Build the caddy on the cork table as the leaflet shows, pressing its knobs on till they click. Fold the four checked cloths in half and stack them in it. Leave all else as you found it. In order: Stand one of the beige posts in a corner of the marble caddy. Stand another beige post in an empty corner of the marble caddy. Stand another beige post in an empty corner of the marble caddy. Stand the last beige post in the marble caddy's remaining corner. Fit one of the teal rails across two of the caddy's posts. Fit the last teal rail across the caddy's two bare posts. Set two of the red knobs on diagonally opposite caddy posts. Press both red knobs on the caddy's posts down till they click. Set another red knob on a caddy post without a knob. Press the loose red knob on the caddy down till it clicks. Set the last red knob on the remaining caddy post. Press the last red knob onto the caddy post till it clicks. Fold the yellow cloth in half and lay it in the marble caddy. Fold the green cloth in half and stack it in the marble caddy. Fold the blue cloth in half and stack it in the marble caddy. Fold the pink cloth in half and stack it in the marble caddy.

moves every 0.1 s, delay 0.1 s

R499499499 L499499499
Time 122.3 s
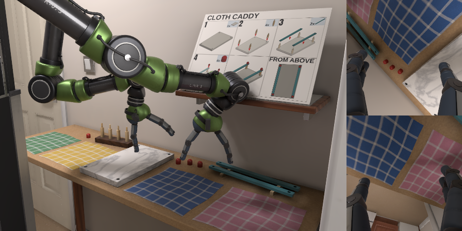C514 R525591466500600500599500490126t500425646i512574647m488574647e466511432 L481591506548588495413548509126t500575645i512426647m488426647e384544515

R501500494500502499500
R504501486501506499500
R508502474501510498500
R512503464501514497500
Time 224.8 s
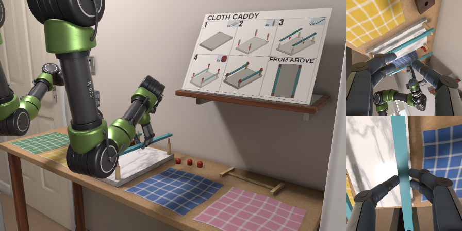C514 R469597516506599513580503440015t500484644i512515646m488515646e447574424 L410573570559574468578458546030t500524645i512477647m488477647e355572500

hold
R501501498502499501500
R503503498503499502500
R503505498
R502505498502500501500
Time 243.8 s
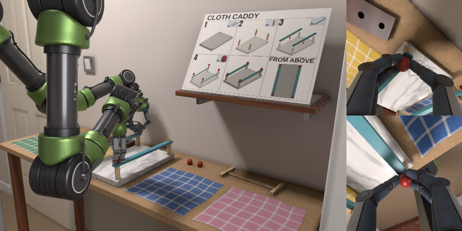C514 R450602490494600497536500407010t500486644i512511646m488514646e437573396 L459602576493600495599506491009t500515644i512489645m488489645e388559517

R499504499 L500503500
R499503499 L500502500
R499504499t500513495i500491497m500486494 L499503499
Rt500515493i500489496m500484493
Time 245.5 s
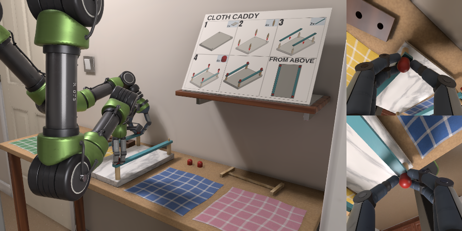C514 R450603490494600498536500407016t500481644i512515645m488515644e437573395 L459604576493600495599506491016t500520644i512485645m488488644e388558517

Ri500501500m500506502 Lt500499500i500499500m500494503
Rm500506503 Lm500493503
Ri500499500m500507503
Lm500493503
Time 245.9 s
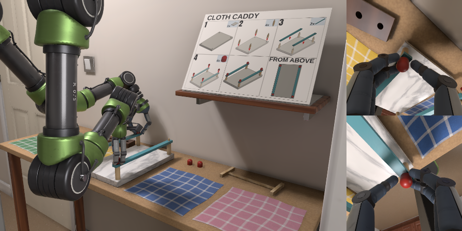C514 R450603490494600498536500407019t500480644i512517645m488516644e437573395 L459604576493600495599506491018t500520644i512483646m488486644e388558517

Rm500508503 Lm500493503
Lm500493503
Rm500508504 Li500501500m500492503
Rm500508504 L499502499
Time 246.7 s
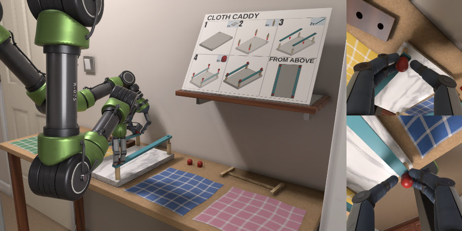C514 R450603490495600498536500407022t500480644i512517645m488523647e437573395 L459603576494600496599505491021t500519644i512483646m488480647e388559517

R499482499502500496500t500499501i500503501m500497499 L500482498503500496500t500501500i500497500m500501499
R498483499t500498501i500504501m500496499 L500483497503500496500t500502501i500496501
R499487500501500497500m500497499 L500488498t500503501i500497501
Li500497501
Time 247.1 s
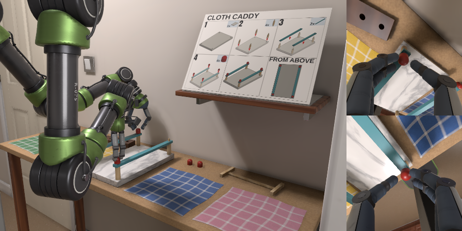C514 R450597490499600500536500407024t500479645i512519646m488523647e438573395 L460597576499600500600501491023t500520645i512481646m488479647e387560515

Rt500499500i500502500
Rt500499500
hold
hold
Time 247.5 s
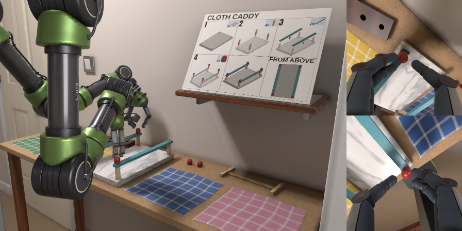C514 R450596490500600500536500407027t500478645i512521646m488521647e438573396 L460596576500600501600500491027t500522645i512479647m488479646e386560515

hold
hold
R499500499
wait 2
Rt500505500i500496500m500495500 Lt500495500i500505500m500504500
hold
Rt500505500m500495500 Li500505500m500504500
Rt500505500i500496500m500495500 Lt500495500i500505500m500504500
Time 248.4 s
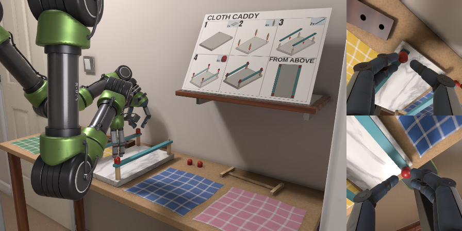C514 R450596490500600500536500407020t500482645i512519646m488518647e438573396 L460596576500600501600500491019t500518645i512482647m488482646e386560515

Rt500505500i500496500m500495500 Lt500495500i500505500m500504500
Rt500505500i500496500m500495500 Li500505500m500504500
Rt500505500i500496500m500495500 Lt500495500i500505500m500504500
Rt500505500i500496500m500495500 Lt500495500i500505500m500504500
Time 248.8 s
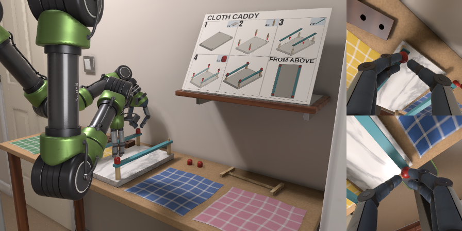C514 R450596490500600500536500407009t500487645i512514646m488512647e438573396 L460596576500600501600500491010t500513645i512488647m488486646e386560515

Rt500505500i500496500m500495500 Lt500495500i500505500m500504500
Rt500505500i500496500m500494500 Lt500495500i500505500m500504500
Rt500504500i500496500m500495500 Lt500496500i500505500m500504500
Ri500496500 Lt500497500m500505500
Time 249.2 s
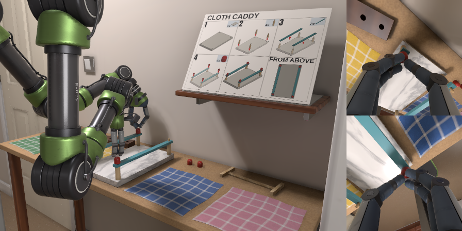C514 R450596490500600500536500407000t500493646i512510646m488507647e438573396 L460596576500600501600500491000t500508645i512493647m488491646e386560515

Ri500496500 Lm500505500
Ri500496500 Lt500497499i500503499m500502499
Rt500507497i500497498m500494497 Lt500488494i500510495m500507496
Rt500514493i500492496m500489495 Lt500482490i500515493m500512494
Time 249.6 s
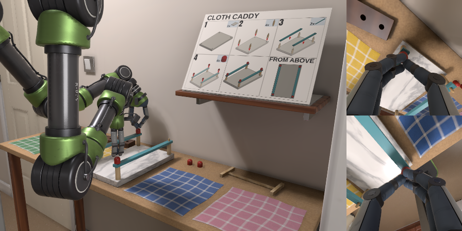C514 R450596490500600500536500407000t500494646i512506646m488505647e438573396 L460596576500600501600500491000t500505645i512495647m488495646e386560515

Rt500520489i500487493m500484492 Lt500477485i500519489m500517491
Rt500518489m500484492 Lt500484491i500514493m500512494
Rt500510494i500493497m500490495 Lt500492496i500508497m500505498
Rt500503498i500498499m500496498 Lt500499500i500502499m500501500
Rt500498501i500502501m500500499 Lt500502501i500499500m500497501
Rt500499500
Rm500499500
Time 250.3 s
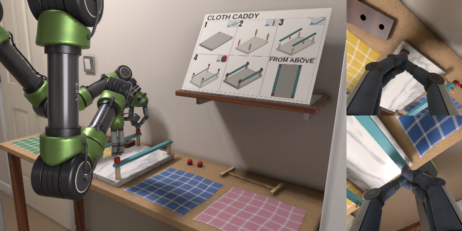C514 R450596490500600500536500407000t500497644i512506646m488504646e438573396 L460596576500600501600500491000t500503644i512496646m488494646e386560515

R499501500m500499500
R499502499 L500501499
R499504499 L500503499
R499505499 L500505499t500501500
R499506499 L499505499m500501500
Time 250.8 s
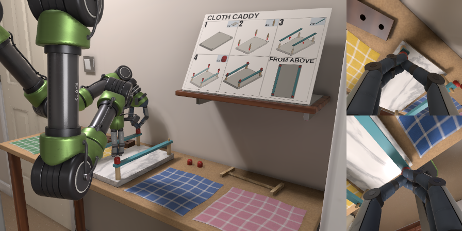C514 R450596490500600500536500407000t500496644i512506646m488504647e438573396 L460597576500600501600500491000t500503644i512496646m488494646e386560515

R499506499 L499506499
R500506499 L499507499t500493496i500506498m500506498
R500506500t500503499i500499500m500498499 Lt500483490i500514493m500513493
Rt500513493i500491496m500490495 Lt500476484i500519489m500519489
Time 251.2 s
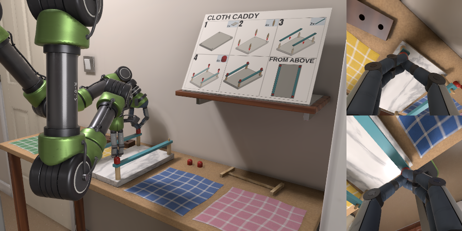C514 R450597490500600500536500407000t500496644i512505645m488503646e438573395 L460597576500600501600500491000t500504644i512497645m488495646e386560515

Rt500522486i500484492m500482490 Lt500478486i500518490m500517491
Rt500524484i500483491m500481489
Rt500521487m500481490 Lt500483490
Rt500519489i500486493 Lt500482490i500517491
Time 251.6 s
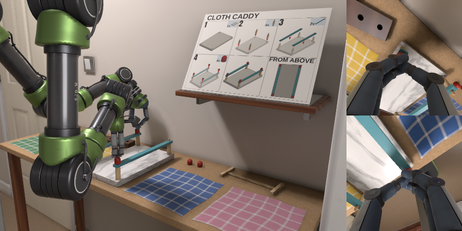C514 R450598490500600500536500407000t500500641i512503644m488501645e438573395 L460598576500600501600500491000t500498640i512499644m488498644e386560515

Rt500515492i500489495m500485493
Rt500512494i500492496m500488495 Lt500482489
Rt500508496i500494497m500492496
Rt500510495i500493497m500491495 Lt500483489
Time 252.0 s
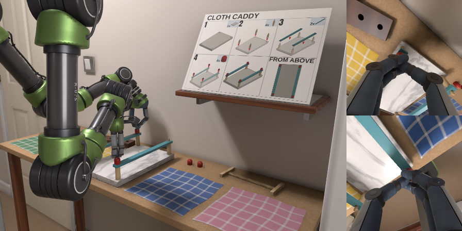C514 R450598490500600500536500407000t500501642i512503644m488501645e438573395 L460598576500600501600500491000t500497641i512499645m488498644e386560515

R500499499t500511494i500492497m500490495 L498501500t500488492i500513493m500512494
R500496499t500508496i500495498m500492496 L498498499t500493496i500509496m500507497
R500492499t500505498i500496499m500494498 L498495499t500499499i500504499m500502499
R499490500t500506497i500495498m500494497 L499492499t500504502i500498501m500497501
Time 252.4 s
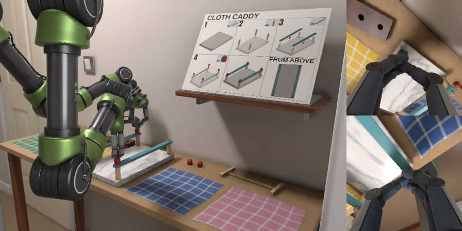C514 R450598490500600500536500407000t500500643i512504645m488502645e438573395 L460598576500600501600500491000t500498641i512499645m488498644e386560515

R499492499t500507497m500493497 Lt500505502i500498501m500496502
Rt500507497
Rt500507496m500492496 L499498499t500504501i500498501m500497501
Rm500493496 Lt500504501
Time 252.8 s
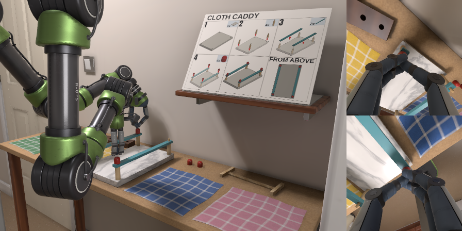C514 R450595490500600500536500407000t500500643i512504645m488502646e438573396 L460596576500600501600500491000t500501642i512497646m488495646e386560515

Rt500507496m500492496
Rt500509495i500492496m500491495
Rt500511494i500491496m500489495 Lt500503501i500497501
Lt500503501
Rt500504497i500496498m500495497 Lt500506501i500494501m500498500
Rt500494501i500503501m500504500 Lt500510502i500490502m500496501
Rt500488502i500508502m500510501 Lt500512502i500489502m500495501
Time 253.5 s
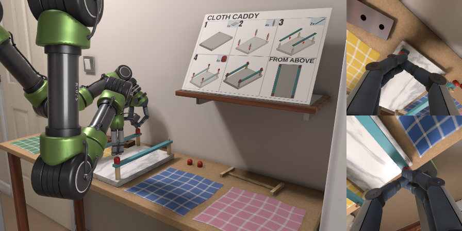C514 R450595490500600500536500407000t500500643i512504645m488502646e438573396 L460596576500600501600500491000t500504642i512496646m488492646e386560515

Rt500488502m500510501 Lt500508502i500493501m500497501
Lt500503501i500497500
Rt500496501 Li500500499
Ri500501500m500501500 Lt500499500i500501499
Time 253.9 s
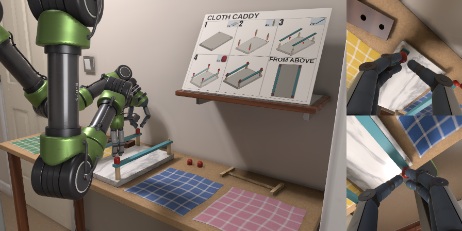C514 R450595490500600500536500407006t500488645i512511647m488511646e438573396 L460596576500600501600500491010t500515645i512487648m488488647e386560515

Lt500498500m500500499
Rt500501500m500499500 Lm500501499
Li500501500
Ri500499500
Lt500501501
Rt500504500i500495500m500495500 Lt500497501i500506500m500505500
Ri500495500
Ri500495500m500495500 Lt500495500i500506500m500505500
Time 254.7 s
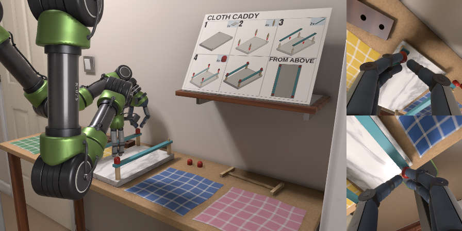C514 R450595490500600500536500407003t500489645i512509647m488509647e438573396 L460596576500600501600500491005t500512646i512490647m488491647e386560515

Rt500504501i500496500m500496500 Lt500494500i500504500m500504500
Rt500501500i500499499m500499499 Lt500496498i500504498m500503499
Rt500508496i500493497m500493497 Lt500487494i500511495m500510496
Rt500517490i500485493m500486493 Lt500479488i500518491m500517492
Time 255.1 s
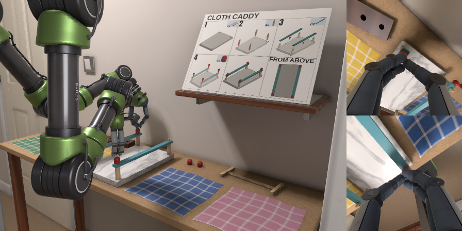C514 R450595490500600500536500407000t500493645i512505646m488505646e438573396 L460596576500600501600500491000t500506645i512496646m488495646e386560515

Rt500525484i500479489m500479489 Lt500479488i500517491m500517491
Rt500517491i500486493m500486493 Lt500487493i500511495m500511495
Rt500509496i500492497m500492497 Lt500495497i500505498m500505498
Rt500502499i500498499m500498499 Lt500509502i500492501m500492501
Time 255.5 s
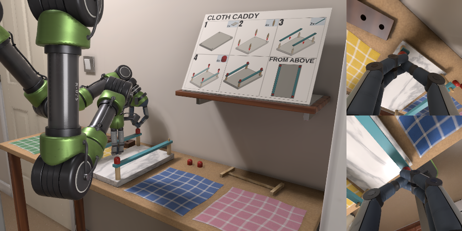C514 R450595490500600500536500407000t500498642i512501645m488501645e438573396 L460596576500600501600500491000t500502643i512499645m488498645e386560515

Rt500497501i500502501m500502501 Lt500508502i500492501m500492501
hold
hold
hold
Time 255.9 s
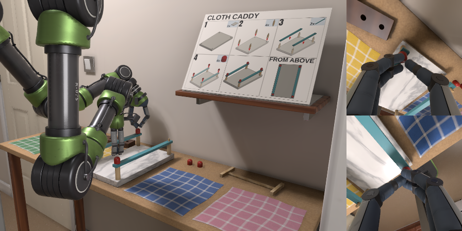C514 R450595490500600500536500407000t500495644i512503646m488503646e438573396 L460596576500600501600500491003t500510645i512491646m488491646e386560515

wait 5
Rt500493502i500508501m500508501
Rt500494502m500507501
hold
Ri500503500
Ri500501500
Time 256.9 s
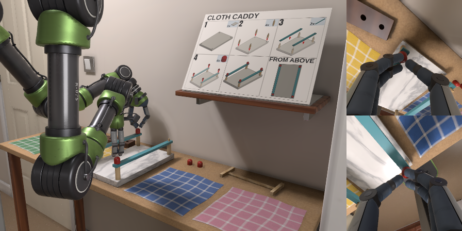C514 R450595490500600500536500407003t500489645i512509647m488509647e438573396 L460596576500600501600500491003t500511645i512490647m488490647e386560515

Ri500499500
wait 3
R500502499 L499501499
R500504498 L498504499
R500506498 L498506499
R499506498 L499506499
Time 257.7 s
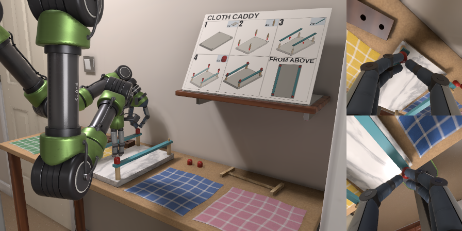C514 R450596490500600500536500407004t500489646i512509647m488510647e438573396 L460596576500600501600500491003t500511645i512490647m488490647e386560515

R499505499 L499505500
R499505499i500501500 L499504500
R500504499m500499500 L499504500
R500504499t500501500 L500504499t500500501m500501500
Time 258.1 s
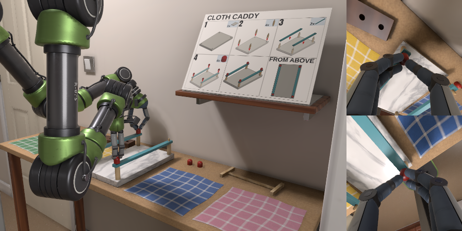C514 R450598490500600500536500407004t500489646i512509647m488510647e438573395 L460598576500600501600500491004t500511645i512490646m488490647e386561514

R500504500i500500499m500498499 L500504499
Li500500501m500502501
Ri500499499m500496498 Lt500501501
Ri500498499
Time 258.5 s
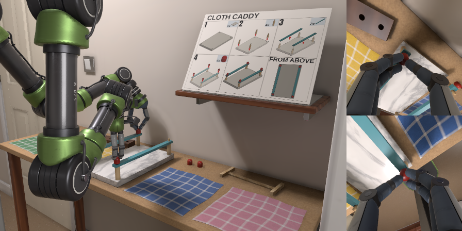C514 R450598489500600500536500407005t500489645i512511646m488511647e438573395 L460598576500600501600500491004t500510646i512490647m488490647e386561514

hold
Lt500500499i500502498m500502497
Li500503497m500501497
Lt500501499i500504496
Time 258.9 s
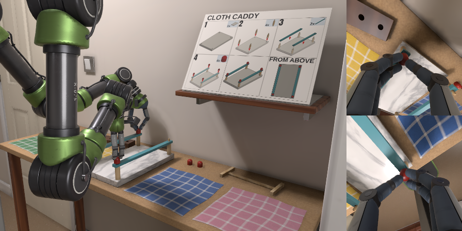C514 R450598490500600500536500407004t500489645i512511646m488511646e438573395 L460598576500600501600500491005t500511646i512489648m488489648e386561515

L498503499t500501500i500505496m500503496
R500504498 L498504499t500501501i500507497m500505497
R500505498 L497504500t500500502i500508498m500506498
R500506498 L498505500
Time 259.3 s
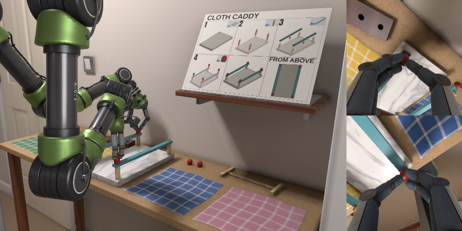C514 R450598490500600500536500407004t500489645i512511646m488511646e438573395 L460598576500600501600500491006t500512645i512490645m488490645e386561514

hold
Lt500497499i500499501m500499502
Ri500498501m500498500 Lt500495499i500499502m500499503
Rm500497500 Lt500494498i500498502m500501503
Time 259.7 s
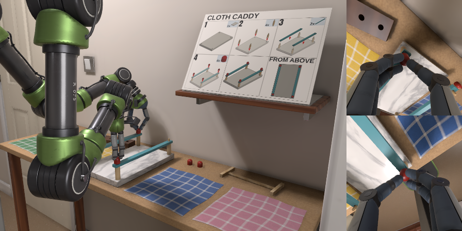C514 R450598489500600501536500407005t500489645i512511646m488511646e438573394 L460598576500600501600500491005t500513646i512491646m488491645e386561514

Ri500497502m500496501 Lt500494498i500500501
Ri500496501m500495500 Lt500496499i500503499m500505500
Rm500494500 Lt500499500i500505497m500508497
R499505499i500495498m500493497 L498506499
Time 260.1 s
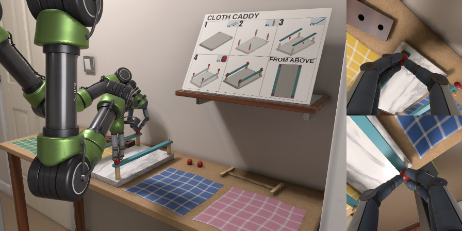C514 R450598489500600500536500407004t500489645i512511648m488511648e438573394 L460598576500600501600500491004t500508644i512488648m488488649e386561514

R499506499 L498507499
R500507499
R500507499 L498508499
hold
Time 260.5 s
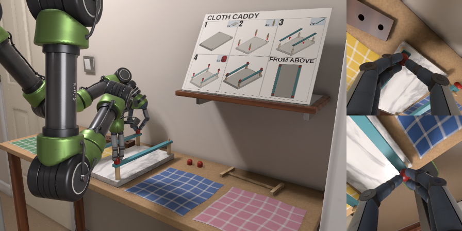C514 R450599489500600501536501407004t500489645i512510648m488510648e438573394 L460599576500600501600500491004t500510645i512489647m488489648e386561514

Ri500499497m500499498
Ri500501498m500498497 Lt500501501i500503499m500502497
Rt500501501i500502498m500498497 Lt500502502i500504499m500501497
Ri500498497m500495496 Lt500503503i500506499m500500497
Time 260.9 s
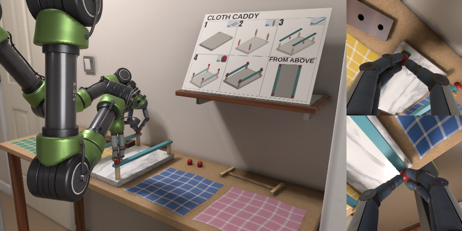C514 R450599489500600501536501407006t500489645i512512647m488512647e438573394 L460599576501600501600500491004t500510645i512489647m488489648e386561514

Rt500503500i500495497m500492496 Lt500504503i500507498m500503496
Rt500506499i500492498m500490497 Lt500504503i500509497m500505497
R499504499 L498508499m500507499
R499505499 L499507499t500495497i500501499m500502502
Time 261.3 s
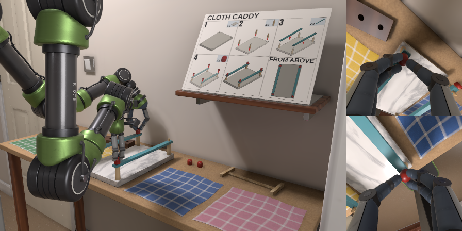C514 R450599489500600501536500407009t500486647i512512646m488512646e438573394 L459599576500600501600500491008t500515648i512490647m488489645e386561514

Rt500505497i500496501m500496501 L499506499t500488493m500506501
R500507499t500508495i500494501m500495501 L499507499t500486492i500499499m500506501
Rt500511493i500492501m500493501 Lt500483490i500501499m500508501
Rt500513493i500490499m500491500 L499507499t500482491i500503499m500510500
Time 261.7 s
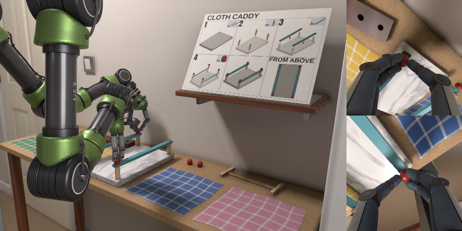C514 R450599489500600500536500407008t500487646i512512648m488511647e438573394 L459600576500600501600500491008t500513645i512489647m488489647e386561514

Rt500515493i500490497m500491498 Lt500482493i500506499m500511498
Rt500516494i500489494m500491496
hold
Lt500510506
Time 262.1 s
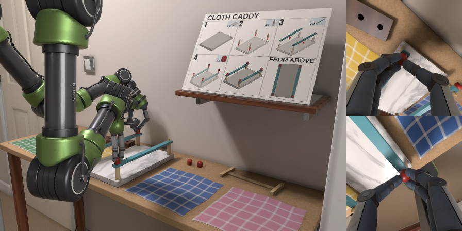C514 R450599489500600500536500407005t500488644i512511649m488510648e438573394 L460599576500600501600500491003t500506642i512486648m488487650e386561514

Rt500501502i500497497m500498497 Lt500513507i500512496
R500507499t500500503i500495496 Lt500515507i500511496
Rt500501503i500493495m500496496 Lt500515506
Rt500504502i500490495m500493496 Lt500514506i500508497
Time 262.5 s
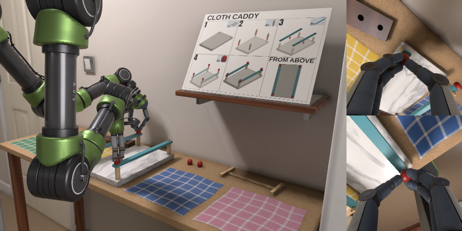C514 R450600489500600500536500407008t500487646i512512647m488512647e438573394 L460598576501600501600499491003t500511646i512490647m488492649e386561515

Rt500509498i500488496m500492497 L498512499499500501500t500511504
Rt500516494i500488498m500491499 Lt500487494
Lt500479493i500502500m501501500
Rt500508494i500499501m500499502 Lt500473490i499503499m501501499
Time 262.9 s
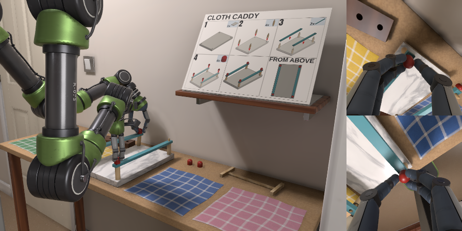C514 R450600489500600500536500407010t500483650i512511646m488510645e438573394 L459601576500600500600500491013t500525651i512495645m488496647e385561514

Rm500499502 Lt500473489i500506498m500505498
Rt500508494m500498503 Lt500473488i501510496m500508497
Rt500513492i500498501m500496502 Lt500473487i501513495m499511496
Rt500517491m500494501
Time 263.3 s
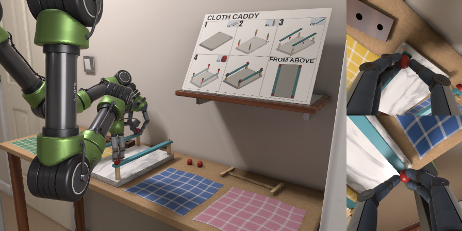C514 R450600489500600500536500407010t500485646i512511647m488512648e438573394 L459601576500600500600500491011t500515647i512486648m488488650e385561514

Rt500519491i500498501m500489496
hold
hold
Rt500497505i500494499
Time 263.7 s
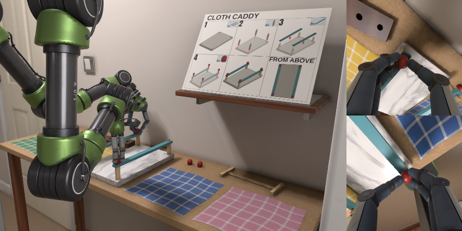C514 R450600489500600500536500407009t500491642i512516649m488517651e438573394 L459601576500600500600500491011t500513647i512485648m488487650e385561514

Rt500499504i500496500m500489497 Lt500498499i500511496m500509497
Rt500501500i500499499m500497499 Lt500499500i500503499m500503499
Rt500504496i500502500m500503500 Lt500501500i500499500m500499500
Rt500503495i500503499m500505500 Lt500500499i500496500m500496500
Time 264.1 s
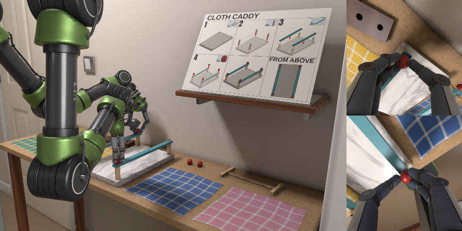C514 R450600489500600500536500407013t500485647i512516650m488515650e438573393 L459601576500600500600500491013t500516647i512486648m488488650e385561514

Rt500500497i500503500m500504500 Lt500501499i500496500m500495500
Rt500497499i500504499m500504499 Lt500503499i500496500m500495499
Rt500490501i500506498m500507497 Lt500508499i500492499m500489497
Rt500489502i500503497m500502497 Lt500505499i500496499m500494497
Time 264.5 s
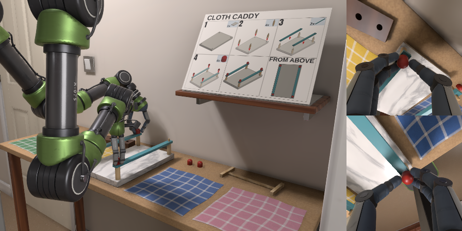C514 R450601489500600500536500407017t500486643i512520649m488521650e438573393 L459601576500600500600500491019t500517647i512481648m488483650e385561514

Rt500492502i500500498m500499498 Lt500502499i500500499m500497498
Rt500498502i500498499m500497499 Lm500502499
Rt500502501i500497500m500497499
Lt500499500
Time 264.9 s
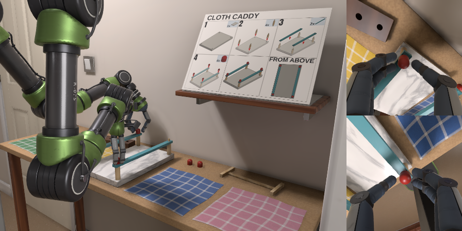C514 R450601489500600500536500407027t500477645i512521647m488522647e438573393 L459601576500600500600500491026t500522646i512479647m488479647e385561514

hold
Rm500499500
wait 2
R499501500 L500501499
R499502500 L500502499
R499502500 L500502499
hold
